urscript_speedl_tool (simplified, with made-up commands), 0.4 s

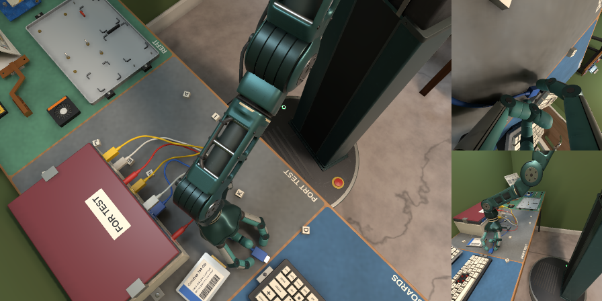R 31 787 63, 59 70 -41, 56 -72 -41, 40, tips 0 29 107, 24 14 152, -24 14 152. Base. Camera 1594, -3 94 35, 100 3 0

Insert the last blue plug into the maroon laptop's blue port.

speedl(in_tool([0.000, 0.000, 0.000, 0.00, 0.00, 0.00]), a=5)
rq_move(231)
set_thumb([0.000, 0.000, 0.000])
set_index([-0.054, -0.031, -0.014])
set_middle([0.052, -0.030, -0.018])
set_base([0.000, 0.000, 0.000])
